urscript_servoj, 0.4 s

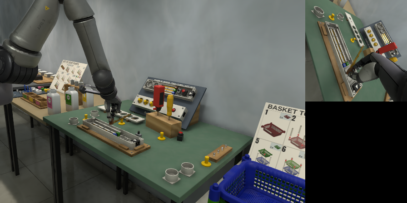R joints 168 25 -42 136 -85 19 30, 337 -326 125, -5 -2 -100, 99 16 -5, 4, tips 13 28 104, 13 53 105, 6 37 53, -8 36 47. Torso joints 764. Base. Camera -364 -844 433, 87 42 -26, 44 -89 5
servoj([2.9340, 0.4339, -0.7403, 2.3813, -1.4808, 0.3255, 0.5156])
rq_move(242)
set_thumb([0.013, 0.028, 0.104])
set_index([0.013, 0.053, 0.105])
set_middle([0.006, 0.037, 0.053])
set_ring([-0.008, 0.036, 0.047])
set_torso([0.764])
set_base([0.000, 0.000, 0.0000])

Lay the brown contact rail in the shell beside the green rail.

servoj([2.6545, 0.3174, -0.6922, 2.0849, -2.0766, 0.7620, 0.7424])
rq_move(255)
set_thumb([0.014, 0.041, 0.101])
set_index([0.015, 0.040, 0.101])
